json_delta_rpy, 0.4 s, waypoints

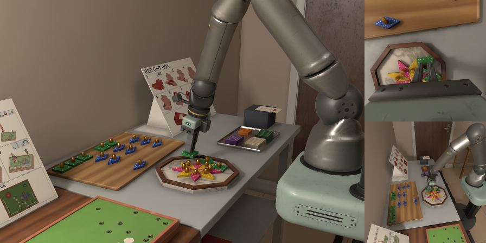R 486 -41 66, 23 -6 -97, -1 -100 6, 12. Camera -93 1085 526, 46 -84 -28, -88 -48 1

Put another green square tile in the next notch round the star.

{"arm": {"position": {"x": 0.0, "y": 0.0, "z": -10.0}, "rotation": {"roll": 0.0, "pitch": -0.1, "yaw": 0.0}, "grip": 0.00}}
